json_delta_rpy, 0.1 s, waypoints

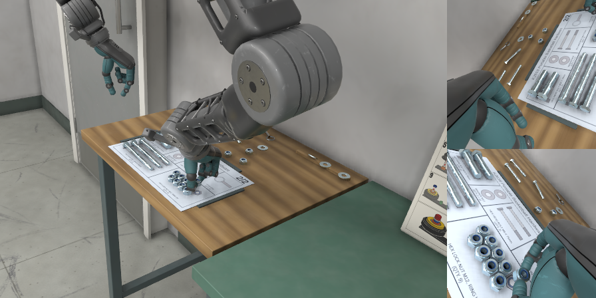R 197 -135 20, -1 0 -100, 85 52 -1, 7, tips 18 31 106, 18 61 108, 7 45 63, -10 44 55. L 182 247 129, -8 5 -100, -84 54 10, 4, tips 15 -33 124, 16 -61 126, 6 -44 74, -10 -40 66. Base. Camera -296 -847 568, 55 70 -46, 80 -59 5

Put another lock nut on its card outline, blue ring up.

{"right": {"position": {"x": 0.5, "y": 0.5, "z": -2.4}, "grip": 0.00, "thumb": {"thumb_x": 0.4, "thumb_y": 5.4, "thumb_z": -2.5}, "index": {"index_x": 1.1, "index_y": -7.1, "index_z": -2.7}, "middle": {"middle_x": 0.0, "middle_y": -0.8, "middle_z": 0.8}, "ring": {"ring_x": 0.0, "ring_y": 0.1, "ring_z": 0.0}}, "left": {"position": {"x": 0.0, "y": -0.1, "z": 0.1}, "thumb": {"thumb_x": 0.2, "thumb_y": -0.2, "thumb_z": 0.1}, "index": {"index_x": -0.1, "index_y": 0.9, "index_z": 0.0}, "middle": {"middle_x": -0.1, "middle_y": 0.8, "middle_z": -0.1}, "ring": {"ring_x": 0.0, "ring_y": -0.6, "ring_z": -0.6}}, "base": {"forward": 0.0, "left": -0.1, "turn_left": 0.0}}
